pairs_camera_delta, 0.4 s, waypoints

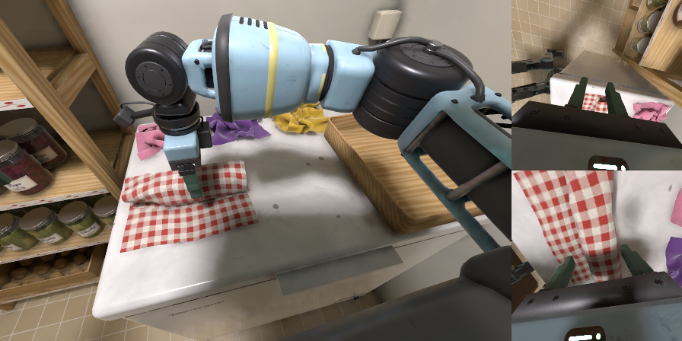R -123 7 424, -2 68 74, -21 -72 66, 85. L -378 27 292, -1 67 74, -22 -72 66, 34. Base. Camera 388, 0 -67 -74

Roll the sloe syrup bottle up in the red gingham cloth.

R: position x=+5 y=+15 z=-12 rotation rx=+0.1 ry=+0.0 rz=+0.0 | L: position x=+0 y=+0 z=+0 | base forward=+0 left=+0 turn_left=+0.0
